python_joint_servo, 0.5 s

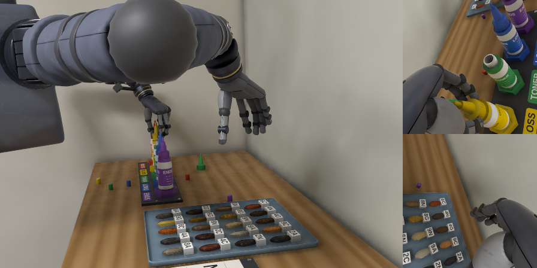R joints 91 94 -87 136 -105 60 -150, 405 -315 237, 0 0 -100, 96 30 0, 96, tips 15 -12 123, 21 106 124, 4 106 125, -13 107 122, -28 104 102. L joints 86 55 -98 76 125 -59 -67, 577 287 139, 1 0 -100, -25 97 0, 22, tips 15 -27 124, 24 -65 125, 5 -64 125, -10 -43 56, -22 -42 51. Torso joints 764. Base. Camera -173 -949 395, 60 78 -18, 79 -61 -5
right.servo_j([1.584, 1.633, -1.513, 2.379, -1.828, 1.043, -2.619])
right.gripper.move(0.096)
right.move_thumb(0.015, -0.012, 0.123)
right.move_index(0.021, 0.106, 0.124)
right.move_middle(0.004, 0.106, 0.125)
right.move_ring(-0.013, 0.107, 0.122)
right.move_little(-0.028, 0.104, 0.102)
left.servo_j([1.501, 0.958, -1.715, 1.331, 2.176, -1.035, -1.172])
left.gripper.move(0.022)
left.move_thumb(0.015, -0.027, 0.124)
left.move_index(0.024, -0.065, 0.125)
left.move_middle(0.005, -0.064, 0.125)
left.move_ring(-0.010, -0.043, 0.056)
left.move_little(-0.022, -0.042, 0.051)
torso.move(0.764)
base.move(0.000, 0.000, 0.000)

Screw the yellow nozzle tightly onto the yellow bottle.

right.servo_j([1.588, 1.630, -1.510, 2.377, -1.821, 1.048, -2.621])
left.servo_j([1.481, 0.568, -1.699, 0.752, 2.180, -1.767, -2.157])
left.gripper.move(0.007)
left.move_thumb(0.016, -0.048, 0.118)
left.move_index(0.023, -0.054, 0.122)
left.move_middle(0.006, -0.054, 0.122)
left.move_ring(-0.011, -0.042, 0.056)
left.move_little(-0.021, -0.041, 0.051)
torso.move(0.762)
